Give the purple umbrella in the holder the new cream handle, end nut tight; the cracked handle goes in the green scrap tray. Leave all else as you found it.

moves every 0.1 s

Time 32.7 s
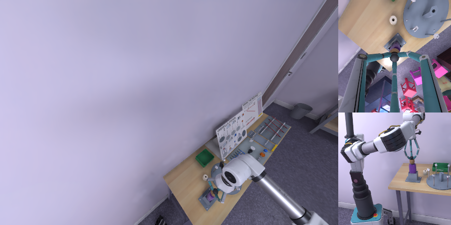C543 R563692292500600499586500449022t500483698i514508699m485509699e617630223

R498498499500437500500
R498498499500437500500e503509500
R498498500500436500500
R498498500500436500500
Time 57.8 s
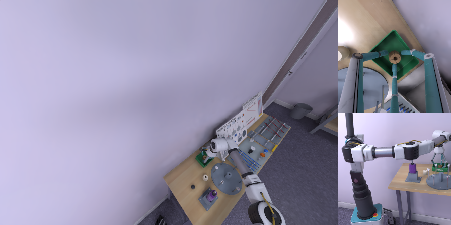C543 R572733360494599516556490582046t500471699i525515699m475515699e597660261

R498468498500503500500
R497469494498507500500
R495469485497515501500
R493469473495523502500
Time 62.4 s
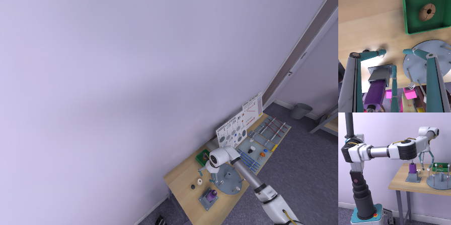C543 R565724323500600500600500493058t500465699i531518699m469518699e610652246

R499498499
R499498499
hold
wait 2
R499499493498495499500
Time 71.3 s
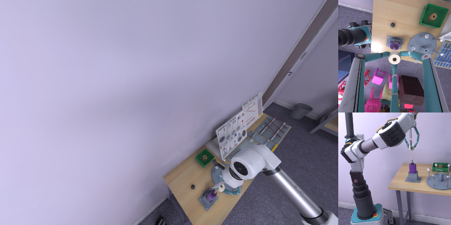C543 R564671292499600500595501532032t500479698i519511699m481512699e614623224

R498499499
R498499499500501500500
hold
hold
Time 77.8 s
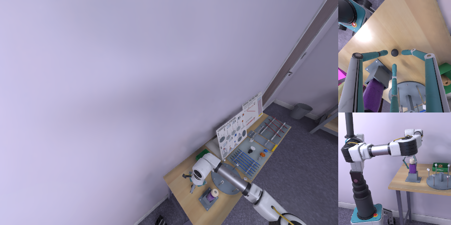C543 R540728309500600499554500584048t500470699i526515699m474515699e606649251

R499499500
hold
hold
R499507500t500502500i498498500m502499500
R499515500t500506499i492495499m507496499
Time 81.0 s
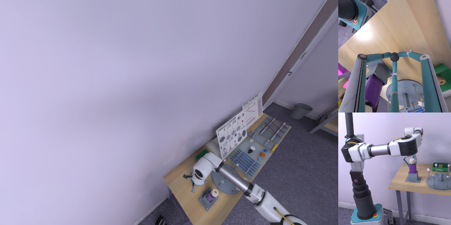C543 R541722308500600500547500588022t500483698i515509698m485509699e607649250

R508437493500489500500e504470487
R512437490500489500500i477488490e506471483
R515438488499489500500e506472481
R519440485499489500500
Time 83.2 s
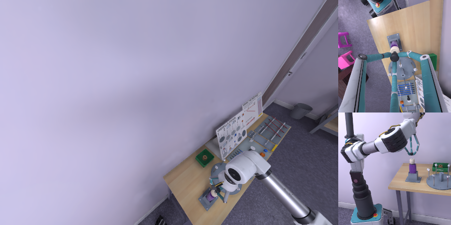C543 R564684292500600499513501599022t500483698i514509698m485509699e617630224

R498518500
R498514500
R499510500
R498507499
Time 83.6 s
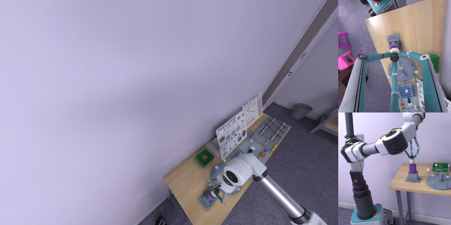C543 R564690292500600499514501599022t500483698i514509698m485509699e618634224

R498505499
R498504499t500516495i478487491m524487490
R499502500
hold
hold
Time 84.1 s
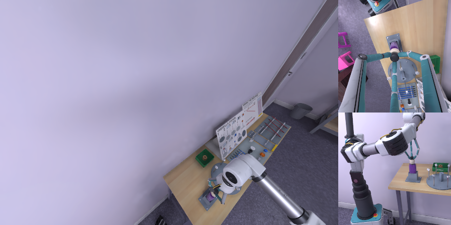C543 R564692292500600499514501599022t500483698i515509698m485509699e618634224

hold
R498500500501511500500e500497497
R498500500501524500500
R499499499500541500500
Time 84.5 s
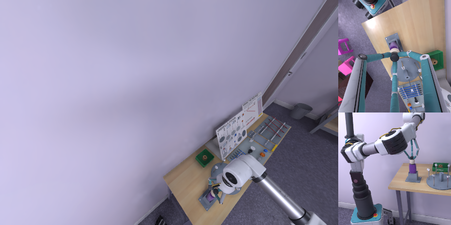C543 R563691292500600500525500597022t500483698i515508698m486509699e618633223

R499500499500554500500e499492496
R499500500500563500500m522485490
R498499500500566500500
R499500500500566500500i476489491
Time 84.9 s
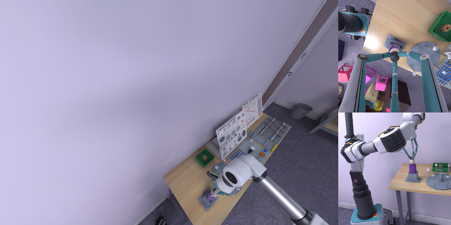C543 R564692292500600500583500556022t500483698i515508698m486509699e617630223

R499500500500566500500e498490494
R499500500500566500500
R499499500500566500500e497488494
R499500500500566500500
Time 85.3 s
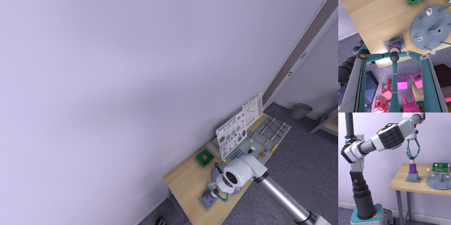C543 R564691292499600500594501467022t500483698i515508698m486509699e616626220

R499500499500566499500e496487495
R498500499500566499500
R499500500500566500500
R499500500500566500500e497488493
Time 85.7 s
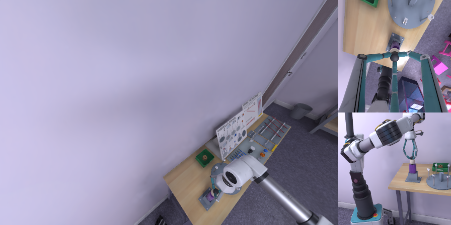C543 R564692292499600500540500408022t500483698i515508698m486509699e615621219

R499500500500566500500
R499499500500566499500
R498500499500566500500e495488495
R499500499500566500500
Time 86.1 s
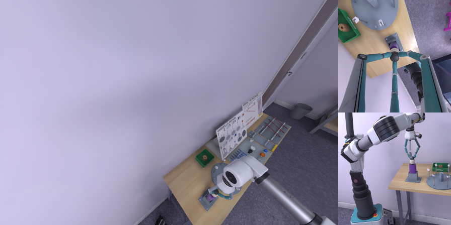C543 R564692292500600500460500408022t500483698i515508698m486509699e613616218

R499499499500566500500i476490490m521485490
R498500500500566500500e493485495
R498500500500566500500
R498499500500565500500
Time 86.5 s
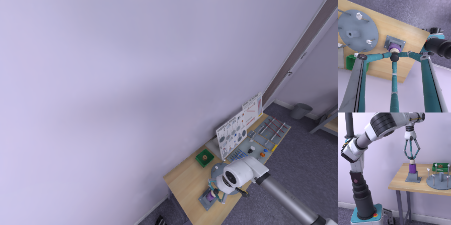C543 R564692292500600501409500458022t500483698i514509698m485508698e610610216

R499499499500565500500e491485496
R499500500500566500500
R499499499500563500500i478488491m523486490
R499499499500543500500
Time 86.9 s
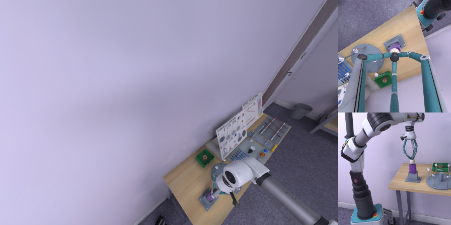C543 R564692292500600501410500544022t500483698i514509698m485508699e607604215

R499499500500521500500
hold
hold
hold
R499500499499499500500t500512497i483491494m518489493
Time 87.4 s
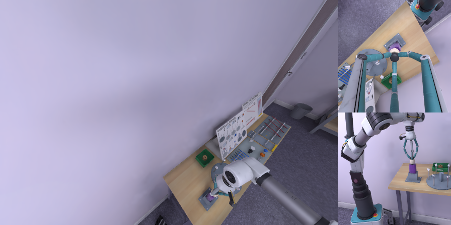C543 R564692292500600501415500553022t500483698i514509698m485508699e606603214

R499500499499497500500t500504499i494497498m506496498
R499499499500493500500t500499500i501500500m499500500e501502500
R499499499500486500500t500499500i501500500m499500500
R498500499500470500500t500498500i501500500m499501500
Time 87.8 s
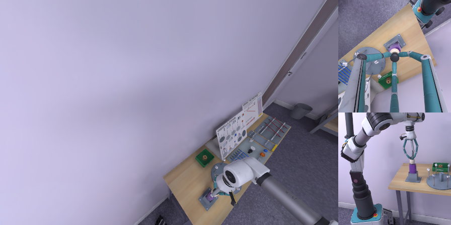C543 R564692292500600500410500543026t500481699i516511699m482509699e606603215

R498500500500453500500t500498500i502500500m499501500
R499500501500442500500t500497500i503501500m499502500e511517503
R499499500500437500500i502501500
R498499500500436500500t500498500i502501500m498501500
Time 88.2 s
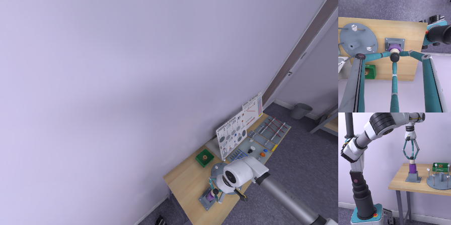C543 R564692292500600500404500473031t500478699i519511699m481511699e609609216

R498499499500435500500t500498500m498501500e510518503
R498499500501435500500i502501501
R498499500501435500500t500499501
R498499500500435500500e508516503
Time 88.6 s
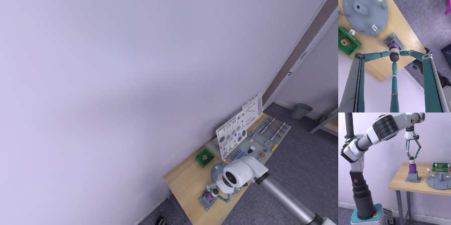C543 R564692292499600500453500412036t500476699i521512700m479512699e612615217

R499499500500435500500
R499499500500435500500
R499499499500435500500e506515503
R499499499500435500500
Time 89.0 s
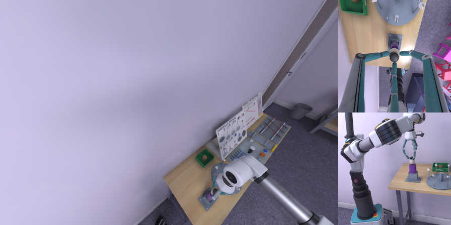C543 R564692292499600499532500405036t500476700i521513700m479512699e614620219

R498499500501435500500
R498499500501435500500e505515503
R498499500500435500500
R498499500500435500500e503512504
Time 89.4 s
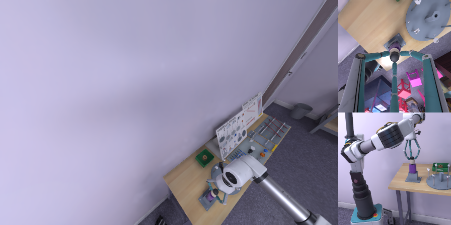C543 R563692292500600500586500449036t500476700i521513700m479512699e616625220

R498499500500435500500
R499499499500435500500
R499499499500435500500e504511501
R499499500500435500500
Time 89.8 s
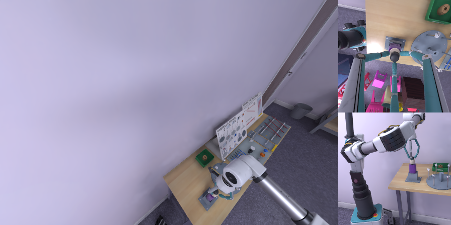C543 R564692292500600500593500537036t500476700i521513700m479512699e617629222

R498499500500435500500
R498499500500435500500e504513501
R499500500500436500500
R498499499500435500500
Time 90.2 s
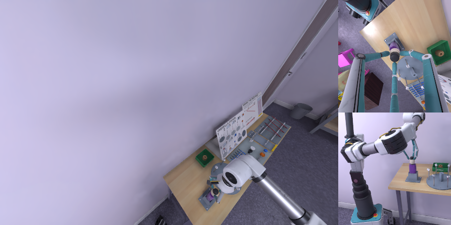C543 R564692292500600500537500593036t500476700i521513700m479512699e618633223

R498499500500439500500e502511503
R499499500500457500500
R499499500
hold
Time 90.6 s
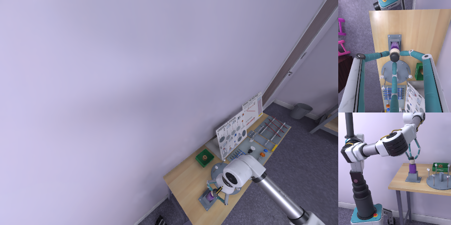C543 R564692292500600500490500600036t500476700i521513700m479512699e618635224

hold
hold
R498499500500501500500t500506500i496497500m504498501
R498499500500503500500
R498499500500504500500t500506500i496497500m504498500
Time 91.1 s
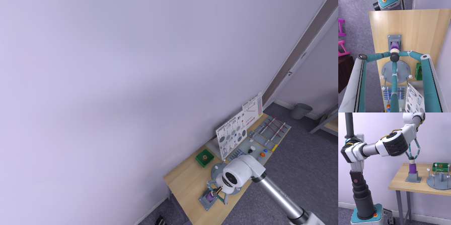C543 R563692292500600500492500600027t500481700i517510700m483510700e618635224

R499499500500505499500t500502499i498499499m503498499
R499499499500507499500t500508497i490494496m510494496
R499499499500512500500t500513495i483491494m516491494
R498499499500526500500t500514496i483490494m517490494
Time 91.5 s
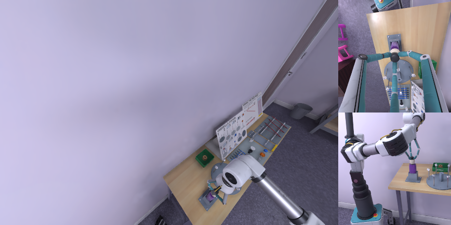C543 R564692291500600500500500600023t500483699i516509699m485509699e618635224

R498498500500540500500t500513496i483490494m516490494e500495496
R498498500500553500500
R499498500500560500500i482491494m515489494e499489494
R499499500500564500500
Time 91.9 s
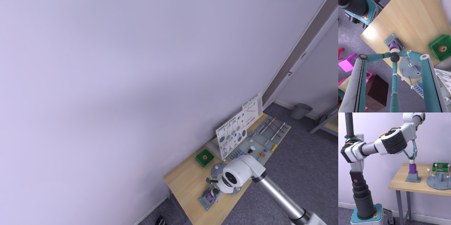C543 R563692292500600500564501577022t500484699i516508699m485510699e618632223

R499498500500566499500t500514495i479490492m517488493
R499498500500566499500t500516494i477489491m520486491e499490494
R499499499500566499500t500518494i476488490m521486491
R499498499500566500500
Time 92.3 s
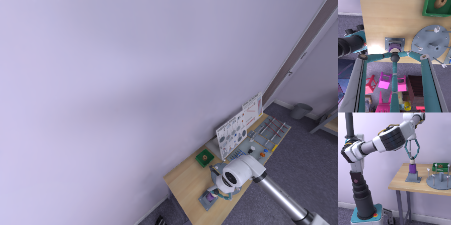C543 R564692291500600499600500506022t500484698i516509699m486509699e617628222

R499498499500566500500t500517494e498490494
R499499500500565500500m520485491
R499498499500565499500
R498499499500565499500e497489495
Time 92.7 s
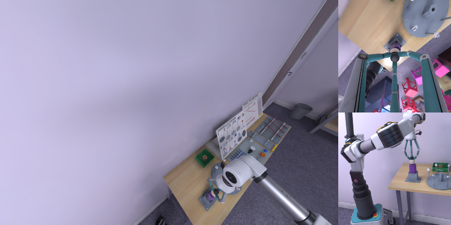C543 R564692292500600500572500431022t500484698i516508699m485509699e616624220

R499498499500566499500
R499498499500566500500e495486494
R499498499500566500500
R499498499500566500500
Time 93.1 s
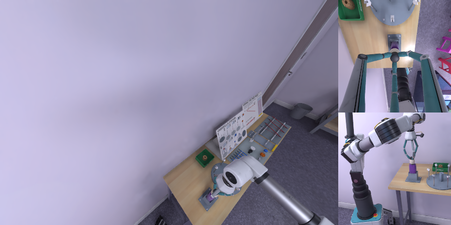C543 R564692291499600500499500400022t500484698i515509699m485508699e614619218

R498499499500565499500e496487494
R498499500500565499500
R498498500500565499500
R499498500500566500500e493486496
